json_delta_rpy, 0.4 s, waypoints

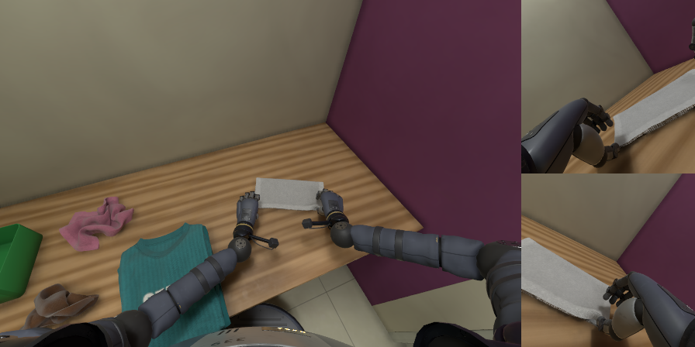R 531 -230 49, 42 4 -91, 90 -12 42, 30, tips 15 24 124, 21 70 125, 4 70 125, -12 70 122, -27 72 109. L 531 17 44, 63 -14 -76, -77 4 -64, 30, tips 15 -24 124, 21 -69 125, 4 -70 125, -12 -70 121, -28 -72 110. Base. Head 0 52. Camera 126 0 753, 62 0 -78, 0 -100 0

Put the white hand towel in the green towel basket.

{"right": {"position": {"x": -52.8, "y": -37.3, "z": 63.1}, "rotation": {"roll": -4.1, "pitch": 8.6, "yaw": 0.2}, "grip": 0.31, "thumb": {"thumb_x": 0.3, "thumb_y": -0.4, "thumb_z": -0.1}, "index": {"index_x": 0.0, "index_y": 0.3, "index_z": -0.1}, "middle": {"middle_x": -0.2, "middle_y": 0.4, "middle_z": 0.0}, "ring": {"ring_x": 0.1, "ring_y": 0.3, "ring_z": 0.0}, "little": {"little_x": 0.1, "little_y": 0.1, "little_z": 0.0}}, "left": {"position": {"x": -18.0, "y": -1.9, "z": 53.0}, "rotation": {"roll": 7.4, "pitch": 16.1, "yaw": -15.4}, "grip": 0.31, "thumb": {"thumb_x": 0.2, "thumb_y": 0.2, "thumb_z": 0.1}, "index": {"index_x": 0.0, "index_y": -0.1, "index_z": 0.0}, "middle": {"middle_x": 0.0, "middle_y": 0.1, "middle_z": 0.0}, "ring": {"ring_x": 0.0, "ring_y": -0.1, "ring_z": 0.0}, "little": {"little_x": -0.3, "little_y": 0.4, "little_z": -0.2}}}
